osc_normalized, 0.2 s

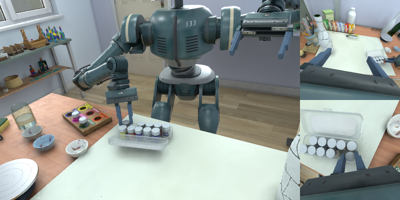R 445 -144 51, 39 15 -91, 34 -94 0, 27. L 433 265 300, 79 -30 -53, -38 -93 -3, 110. Base. Camera 1052 171 501, -83 -29 -48, -27 96 -11

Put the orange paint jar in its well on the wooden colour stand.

[0.006, -0.001, 0.159, 0.000, 0.000, 0.000, 0.59, 0.000, 0.000, 0.000, 0.000, 0.000, 0.000, -1.00, 0.000, 0.000, 0.000]
